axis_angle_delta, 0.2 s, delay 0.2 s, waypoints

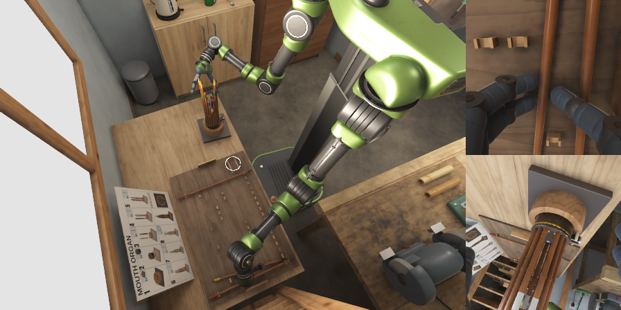R 464 -377 937, 18 66 -73, -90 -19 -39, 126, tips 0 -75 146, 12 74 147, -12 74 147. L 522 515 788, -1 -6 -100, 2 100 -6, 13, tips 0 16 145, 12 -14 147, -12 -14 146. Base. Camera 559 502 1911, -12 -43 -90, -96 28 0

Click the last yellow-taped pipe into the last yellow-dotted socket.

right position: 0.0 0.0 0.0; rotation: -0.54 0.83 0.11 0.2; thumb: 0.0 0.1 0.0; index: 0.0 0.0 0.0; middle: 0.0 0.0 0.0
left position: 0.0 0.0 -0.5; rotation: -0.41 -0.91 -0.08 0.5; gripper: 1.3; thumb: 0.0 0.1 0.0; index: 0.0 0.0 0.0; middle: 0.0 0.0 0.0
base: 0.0 0.0 0.0
